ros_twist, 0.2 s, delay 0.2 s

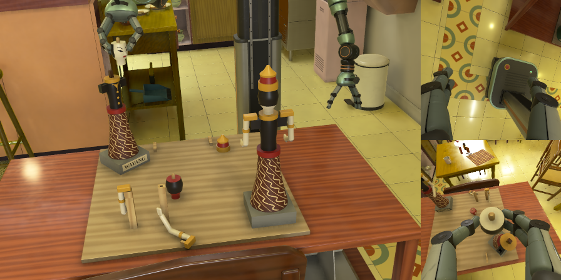R 708 -538 1206, 72 -10 -69, -13 -99 0, 36, tips 0 -26 145, 12 26 146, -12 28 146. L 105 342 677, 29 -14 -95, 16 -97 19, 126, tips 0 75 145, 12 -74 147, -12 -74 147. Base. Camera 1998 -422 1571, -88 8 -46, 12 99 -6

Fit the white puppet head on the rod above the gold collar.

right_twist: {linear: {x: 0.009, y: -0.011, z: -0.010}, angular: {x: 0.00, y: 0.00, z: 0.00}}
right_gripper: {position: 0.021}
right_thumb: {thumb_x: 0.000, thumb_y: 0.000, thumb_z: 0.000}
right_index: {index_x: 0.000, index_y: 0.000, index_z: 0.000}
right_middle: {middle_x: 0.000, middle_y: 0.000, middle_z: 0.000}
left_twist: {linear: {x: 0.004, y: -0.005, z: 0.002}, angular: {x: 0.02, y: 0.01, z: 0.00}}
left_gripper: {position: 0.126}
left_thumb: {thumb_x: 0.000, thumb_y: 0.000, thumb_z: 0.000}
left_index: {index_x: 0.000, index_y: 0.000, index_z: 0.000}
left_middle: {middle_x: 0.000, middle_y: 0.000, middle_z: 0.000}
cmd_vel: {linear: {x: 0.002, y: -0.003}, angular: {z: 0.00}}
